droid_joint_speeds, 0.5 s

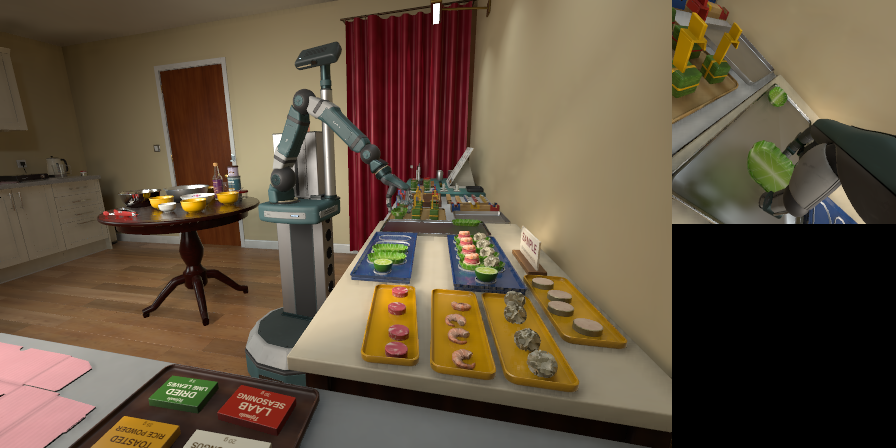R joints -85 18 115 10 -10, 97 535 71, 10 0 -99, -5 100 0, 34, tips 15 13 124, 15 81 126, 6 44 70. Torso joints 519. Base. Camera 1314 828 314, -88 -41 -23, -41 91 -4

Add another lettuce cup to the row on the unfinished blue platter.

[0.00, 0.00, 0.00, 0.00, -0.02, 0.80, 0.000, 0.000, 0.000, 0.000, 0.000, 0.000, 0.000, 0.000, 0.000, 0.000, 0.184, 0.007, 0.144]
